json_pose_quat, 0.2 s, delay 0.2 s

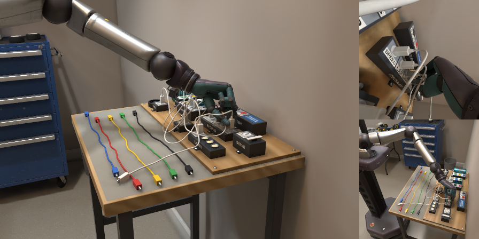R 713 -116 874, 8 -71 -70, 99 -4 15, 0, tips 9 37 123, 16 58 125, 7 45 63, -10 43 56, -22 42 51. Base. Camera 265 -842 1190, 36 87 -34, 92 -39 -2
{"arm": {"position": [0.713, -0.116, 0.874], "rotation": [0.314, 0.686, 0.616, -0.226], "gripper": 0.000, "thumb": [0.009, 0.037, 0.123], "index": [0.016, 0.058, 0.125], "middle": [0.007, 0.045, 0.063], "ring": [-0.010, 0.043, 0.056], "little": [-0.022, 0.042, 0.051]}, "base": [0.000, 0.000, 0.000]}

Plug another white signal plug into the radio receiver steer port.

{"arm": {"position": [0.712, -0.116, 0.875], "thumb": [0.018, 0.059, 0.114], "index": [0.020, 0.035, 0.115], "ring": [-0.010, 0.043, 0.055]}}
